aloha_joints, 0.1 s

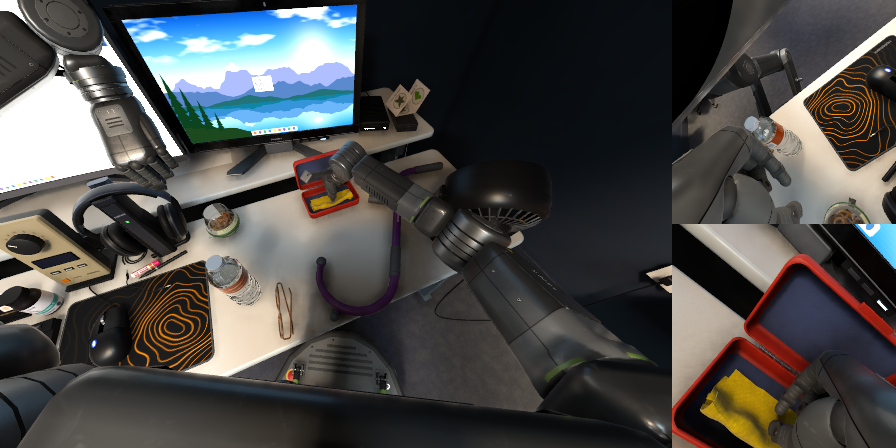R joints 65 1 -67 60 40 -64 27, 586 74 20, -10 -5 -99, 88 47 -12, 0, tips 14 36 124, 16 57 124, 6 43 75, -10 40 66, -21 40 59. L joints 109 66 -91 94 121 -115 -116, 385 379 274, 17 9 -98, 87 46 19, 8, tips 15 -31 124, 15 -63 125, 6 -43 74, -10 -40 66, -22 -39 60. Torso joints 248. Base. Camera 106 10 584, 55 6 -83, 9 -100 -1
[1.907, 1.160, -1.590, 1.636, 2.103, -2.009, -2.029, 0.08, 0.015, -0.031, 0.124, 0.015, -0.063, 0.125, 0.006, -0.043, 0.074, -0.010, -0.040, 0.066, -0.022, -0.039, 0.060, 1.129, 0.014, -1.171, 1.042, 0.703, -1.121, 0.468, 0.00, 0.014, 0.036, 0.124, 0.016, 0.057, 0.124, 0.006, 0.043, 0.075, -0.010, 0.040, 0.066, -0.021, 0.040, 0.059, 0.248, 0.000, 0.000, 0.000]

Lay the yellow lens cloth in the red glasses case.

[1.907, 1.159, -1.590, 1.636, 2.103, -2.009, -2.029, 0.09, 0.015, -0.030, 0.124, 0.015, -0.064, 0.125, 0.006, -0.043, 0.075, -0.010, -0.040, 0.066, -0.021, -0.039, 0.059, 1.119, 0.030, -1.174, 1.074, 0.690, -1.122, 0.482, 0.18, 0.015, 0.025, 0.124, 0.014, 0.073, 0.124, 0.006, 0.043, 0.074, -0.010, 0.040, 0.065, -0.021, 0.040, 0.059, 0.248, 0.000, 0.000, 0.000]
